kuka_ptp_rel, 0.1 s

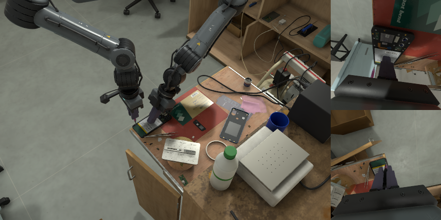R joints 99 0 -123 81 -58 14 64, 498 6 833, 0 0 -100, -95 -30 0, 11. L joints 68 41 -97 98 -36 -10 70, 504 72 775, 23 -51 -83, 92 40 0, 0. Torso joints 374. Camera 1137 -33 1696, -58 15 -80, 26 97 -1

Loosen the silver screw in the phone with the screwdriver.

R: PTP_REL {A1 1.10, A2 -0.58, A3 -1.77, A4 0.55, A5 2.08, A6 0.97, A7 -9.65}
R: GRIP(0.4)
L: GRIP(3.8)
